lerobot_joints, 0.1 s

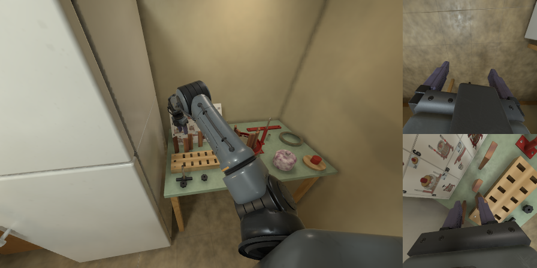R joints -48 136 -43 61 -2 54 61, 350 -820 929, -11 -16 -98, -87 50 2, 38. L joints -11 -3 -8 118 -16 -108 23, 350 160 691, 0 0 -100, 0 -100 0, 94. Torso joints 397. Base. Head -85 37. Camera 167 -87 1465, 6 -80 -60, -100 -8 0
{"right_j1.pos": -48.2, "right_j2.pos": 135.9, "right_j3.pos": -42.8, "right_j4.pos": 60.8, "right_j5.pos": -1.5, "right_j6.pos": 53.9, "right_j7.pos": 61.2, "right_grip.pos": 41, "left_j1.pos": -11.3, "left_j2.pos": -3.4, "left_j3.pos": -8.5, "left_j4.pos": 118.0, "left_j5.pos": -16.4, "left_j6.pos": -108.0, "left_j7.pos": 23.3, "left_grip.pos": 100, "t1.pos": 397.0, "forward.pos": 0.0, "left.pos": 0.0, "turn_left.pos": 0.0, "pan.pos": -85.4, "tilt.pos": 37.0}

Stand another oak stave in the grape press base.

{"right_j1.pos": -53.6, "right_j2.pos": 138.0, "right_j3.pos": -37.1, "right_j4.pos": 58.1, "right_j5.pos": -4.8, "right_j6.pos": 54.1, "right_j7.pos": 65.8, "right_grip.pos": 41, "left_j1.pos": -11.3, "left_j2.pos": -3.4, "left_j3.pos": -8.4, "left_j4.pos": 118.0, "left_j5.pos": -16.4, "left_j6.pos": -107.9, "left_j7.pos": 23.2, "left_grip.pos": 100, "t1.pos": 397.0, "forward.pos": 0.0, "left.pos": -0.1, "turn_left.pos": 0.0, "pan.pos": -85.3, "tilt.pos": 37.1}
